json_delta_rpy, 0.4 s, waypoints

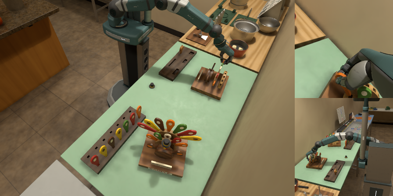R -62 772 129, -4 1 -100, -8 100 2, 2, tips 16 37 124, 21 54 125, 4 54 126. Base. Camera 988 799 920, -52 -31 -80, -52 86 1

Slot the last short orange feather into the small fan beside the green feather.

{"arm": {"position": {"x": 5.7, "y": 1.0, "z": -1.8}, "grip": 0.00, "thumb": {"thumb_x": 1.7, "thumb_y": 19.3, "thumb_z": -7.8}, "index": {"index_x": -0.7, "index_y": -10.9, "index_z": -4.4}, "middle": {"middle_x": 0.0, "middle_y": -8.0, "middle_z": -3.7}}}
